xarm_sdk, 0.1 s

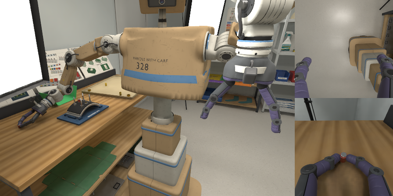R 376 -667 19, 91 -12 -41, -13 -99 0, 10, tips 0 -14 146, 0 12 145. L 388 331 286, 0 0 -100, 0 -100 0, 126, tips 0 75 146, 0 -74 147. Base. Camera 787 296 485, -83 -41 -38, -44 90 -2
right.set_servo_cartesian([376.0, -667.3, 18.8, 179.8, -65.9, -7.2])
right.set_gripper_position(64)
right.move_thumb(0.0, -14.4, 145.7)
right.move_index(0.0, 11.7, 145.4)
left.set_servo_cartesian([387.7, 331.5, 285.7, 180.0, 0.1, 0.0])
left.set_gripper_position(850)
left.move_thumb(0.0, 74.6, 146.0)
left.move_index(0.0, -74.0, 146.6)
base.move(0.0, 0.0, 0.0)

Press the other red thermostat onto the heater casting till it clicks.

right.set_servo_cartesian([376.5, -666.8, 17.8, 179.9, -65.9, -7.3])
right.set_gripper_position(0)
right.move_thumb(0.0, -8.9, 143.6)
right.move_index(0.0, 4.0, 142.4)
base.move(0.1, 0.0, 0.0)
